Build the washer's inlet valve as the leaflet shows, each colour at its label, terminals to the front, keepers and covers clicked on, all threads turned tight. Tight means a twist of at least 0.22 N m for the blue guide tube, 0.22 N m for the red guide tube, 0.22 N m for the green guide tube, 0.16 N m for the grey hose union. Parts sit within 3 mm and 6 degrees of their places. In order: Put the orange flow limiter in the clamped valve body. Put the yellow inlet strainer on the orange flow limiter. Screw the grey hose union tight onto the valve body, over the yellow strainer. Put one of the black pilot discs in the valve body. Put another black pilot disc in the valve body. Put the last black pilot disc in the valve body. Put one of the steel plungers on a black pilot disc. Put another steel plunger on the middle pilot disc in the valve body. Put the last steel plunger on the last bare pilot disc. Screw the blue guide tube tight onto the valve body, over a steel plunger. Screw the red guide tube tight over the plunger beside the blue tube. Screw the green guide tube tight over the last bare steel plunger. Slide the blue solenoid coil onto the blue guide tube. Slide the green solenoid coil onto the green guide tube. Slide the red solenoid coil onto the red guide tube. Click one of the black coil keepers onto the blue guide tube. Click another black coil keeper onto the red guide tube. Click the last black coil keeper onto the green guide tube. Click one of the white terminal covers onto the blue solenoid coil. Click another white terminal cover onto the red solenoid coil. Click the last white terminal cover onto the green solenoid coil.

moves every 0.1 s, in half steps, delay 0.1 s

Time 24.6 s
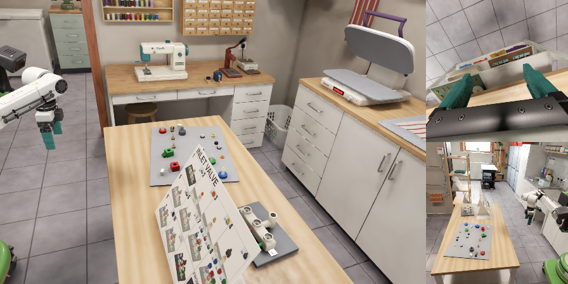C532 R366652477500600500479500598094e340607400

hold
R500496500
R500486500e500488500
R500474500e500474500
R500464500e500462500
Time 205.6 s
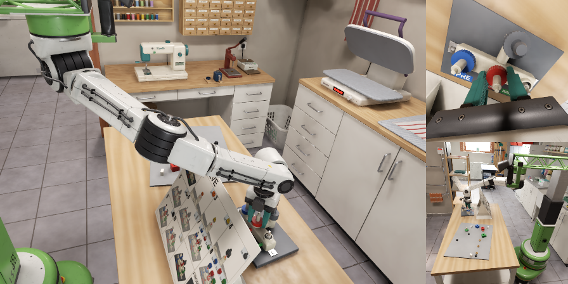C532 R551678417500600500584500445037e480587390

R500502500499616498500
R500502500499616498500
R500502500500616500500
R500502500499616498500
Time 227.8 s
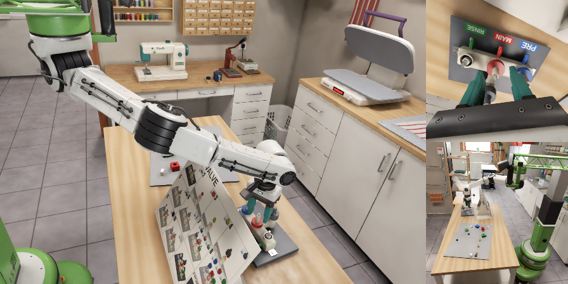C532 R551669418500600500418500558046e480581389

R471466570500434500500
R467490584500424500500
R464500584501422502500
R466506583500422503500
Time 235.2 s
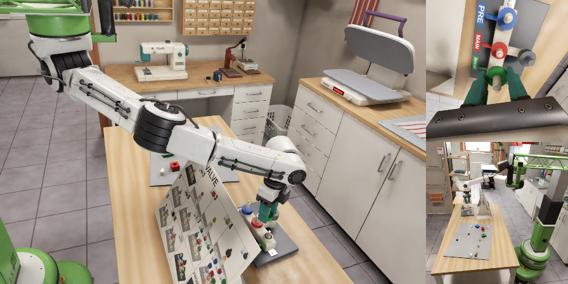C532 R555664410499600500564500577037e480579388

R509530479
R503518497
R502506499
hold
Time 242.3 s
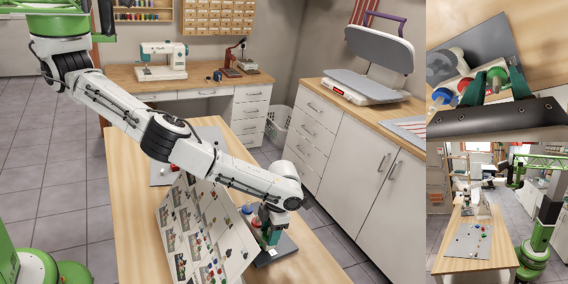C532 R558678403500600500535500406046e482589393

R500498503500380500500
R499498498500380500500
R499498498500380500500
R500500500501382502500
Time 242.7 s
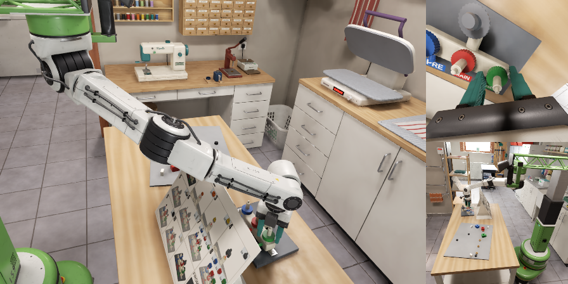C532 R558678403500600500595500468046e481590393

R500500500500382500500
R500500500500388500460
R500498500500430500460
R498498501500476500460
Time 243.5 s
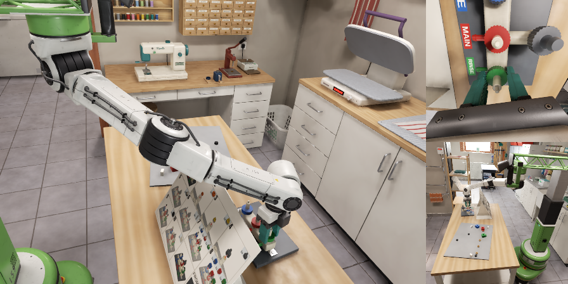C532 R558678403500600500579500561037e481590393

R500500500500500500490
R500500500500508500490
R500500500500550500500
R500500500500594500500
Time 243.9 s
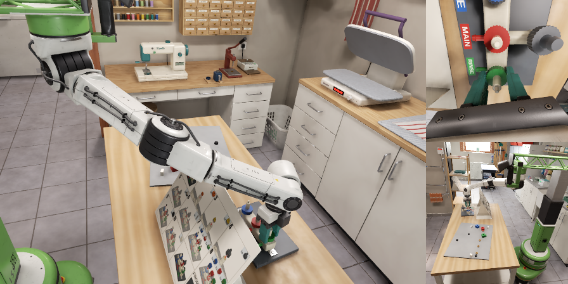C532 R558678403500600500580500560036e481590393

R500500500500614500500
R500500500500618500500
R500500500500620500500
R500500500500620500500
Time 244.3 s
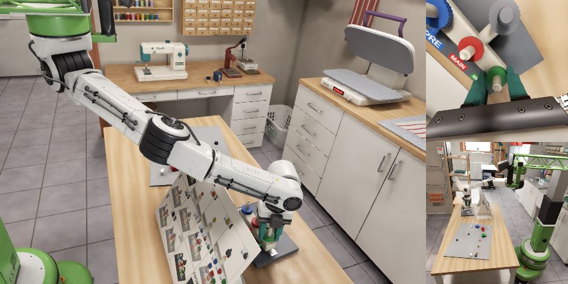C532 R558678403500600500600500497036e481590393

R500500500500620500500
R500500500500620500500
R500500500500620500500
R500500500500620500500
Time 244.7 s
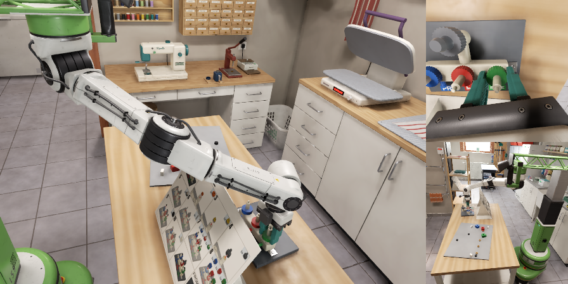C532 R558678403500600500550500413036e481590393

R500500500500618500500
R500500500500618500500
R500500500500620500500
R500500500500620500500
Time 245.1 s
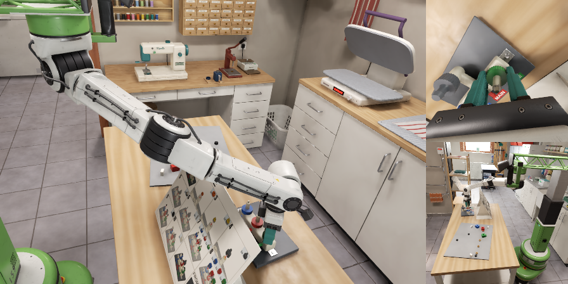C532 R558679403500600500464500407036e482589393

R500500500500620500500
R500500500500620500500
R500500500500620500500
R500500500499620498500
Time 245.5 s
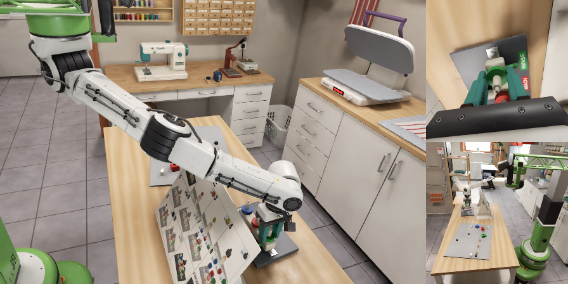C532 R558679403500600500404500470036e482589394

R500500500499618498500
R500500500500618500500
R500500500500620500500
R500500500500612500500e505492503
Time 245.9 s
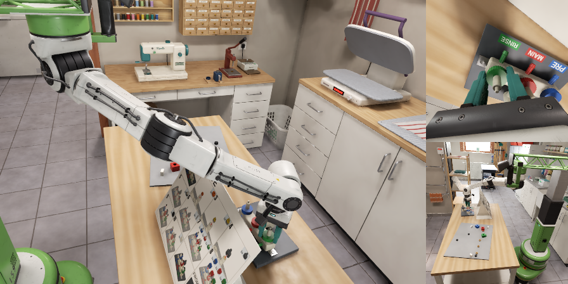C532 R558679403500600500417500556036e482588394

R500500500500570500500
hold
R500500500500504500500
hold
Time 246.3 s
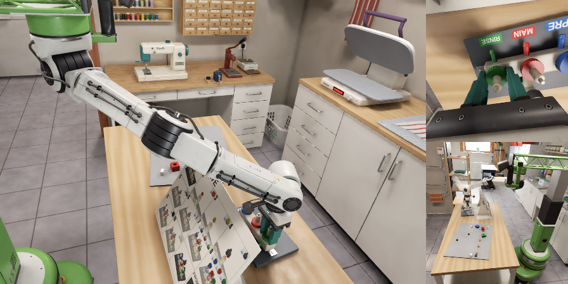C532 R558679403500600500457500590036e483587394

R500500500500500500510
hold
hold
hold
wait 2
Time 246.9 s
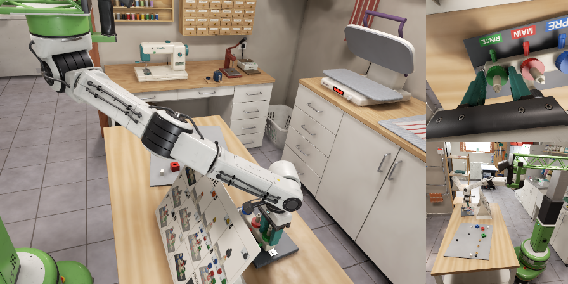C532 R558679403500600500458500591046e483587394

R500500500500492500500
R500500500500450500500
R500498500500406500500
R500498500500386500500
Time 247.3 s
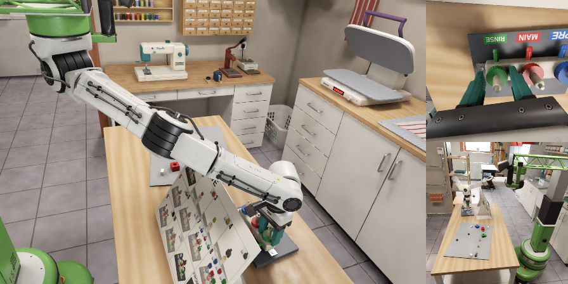C532 R558679403500600500436500577046e483587394

R499500498500382500500
R499500498500380500500
R500498500500380500500
R501498502500380500500
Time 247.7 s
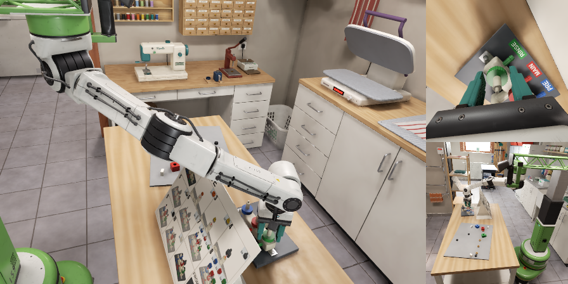C532 R558679403500600500400500510046e482588394

R500500500500380500500
R500500500500380500500
R498498501500382500500
R498498501500382500500
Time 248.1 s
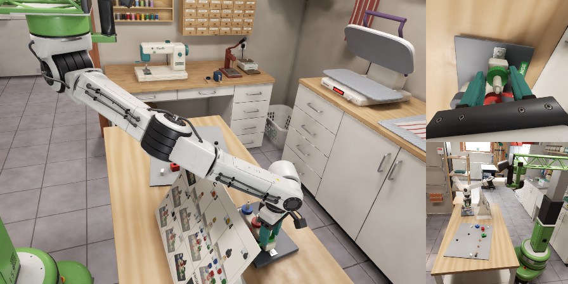C532 R558679403500600500439499421046e482589394

R499500498500380500500
R500500500501380502500
R500500500501382502500
R500500500500382500500
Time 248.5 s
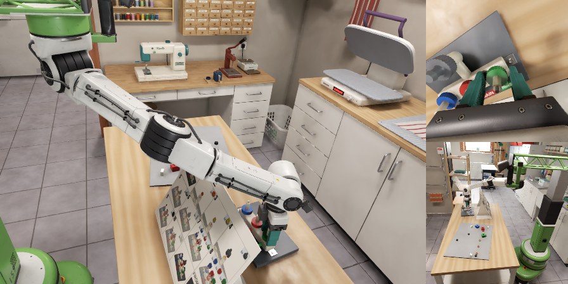C532 R558679403499600500524500403046e482589394

R499500498500380500500
R500498500502380499500
R500498500500380500500
R500498500500380500500
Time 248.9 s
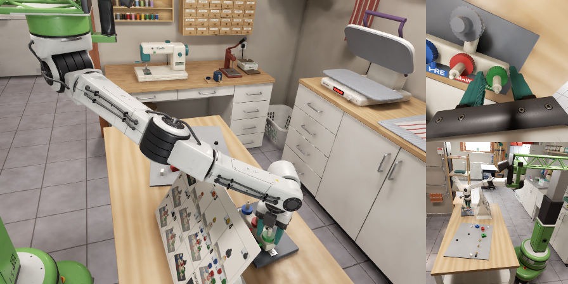C532 R558679403500600500585500448046e481590393

R500500500500382500500
R499500498500382500500
R500500500500388500460
R500500500500430500460
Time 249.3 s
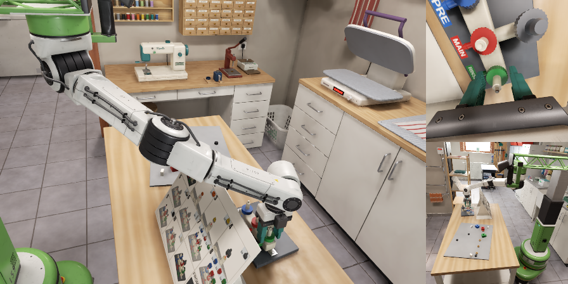C532 R558679403500600500590500544046e481590393

R500498500500476500460
R498498501
R498500501500500500460
R500500500500500500462
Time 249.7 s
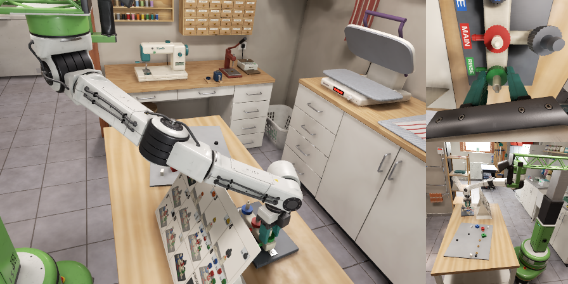C532 R558679403500600500579500561038e481591393

R500500500500508500500
R500500500500550500500
R500500500500594500500
R500500500500614500500
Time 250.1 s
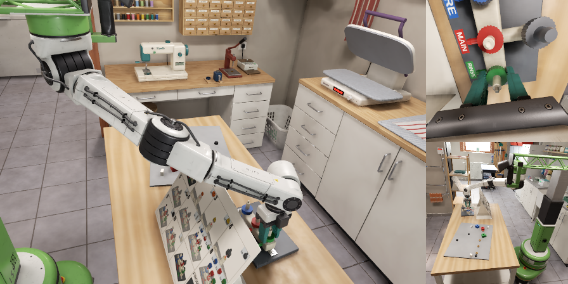C532 R558679403500600500592500539037e481591393

R500500500500620500500
R500500500500620500500
R500500500500620500500
R500500500500620500500
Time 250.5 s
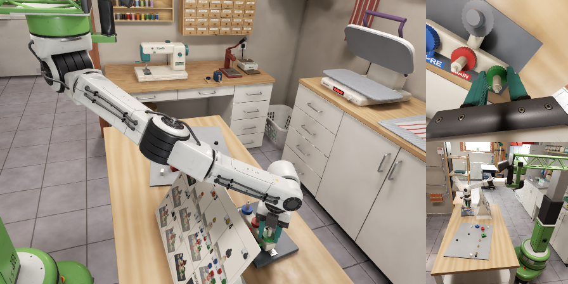C532 R558679403500600500588500453037e481590393

R500500500500620500500
R500500500500618500500
R500500500500618500500
R500500500500620500500
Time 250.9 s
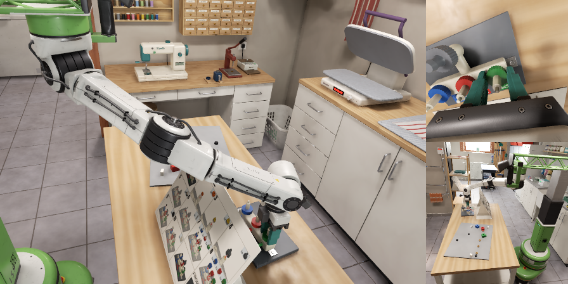C532 R558679403500600500519500402037e482590393

R500500500500620500500
R500500500499620498500
R500500500499620498500
R500500500500620500500
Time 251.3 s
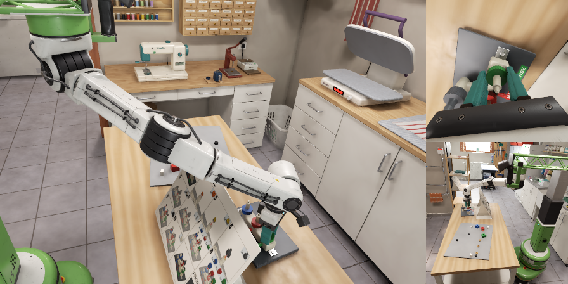C532 R558679403500600500435500424037e482589393

R500500500500620500500
R500500500500618500500
R500500500500618500500
R500500500500620500500
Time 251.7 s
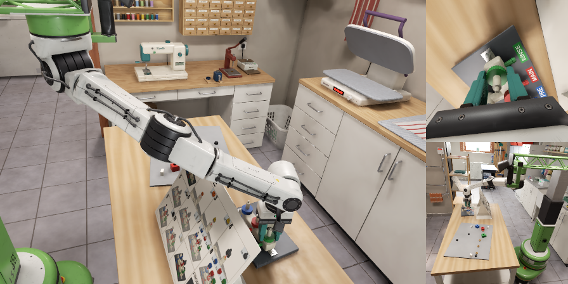C532 R558679403500600500400500503037e482589394

R500500500500620500500
R500500500500620500500
R500500500500612500500
R500500500500570500500
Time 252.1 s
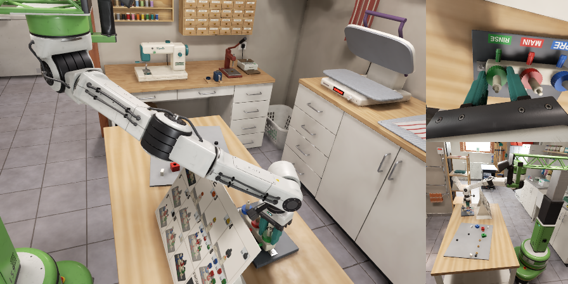C532 R558679403500600500440500580037e482588394

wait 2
R500500500500500500500
R500500500500500500510
R500500500500500500509
hold
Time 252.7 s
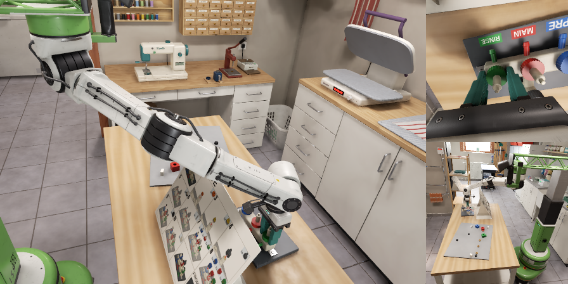C532 R558679403500600500457500590037e482588394

hold
hold
hold
R500498500500492500500
